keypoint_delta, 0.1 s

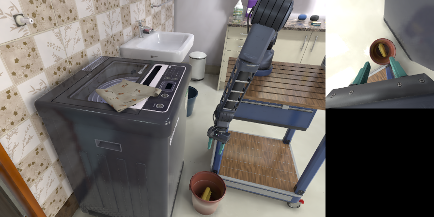R 282 842 821, -13 98 -18, -79 1 61, 55. Camera 1391, -1 56 83, 100 1 0

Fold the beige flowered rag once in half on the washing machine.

R498415498503500504504501505
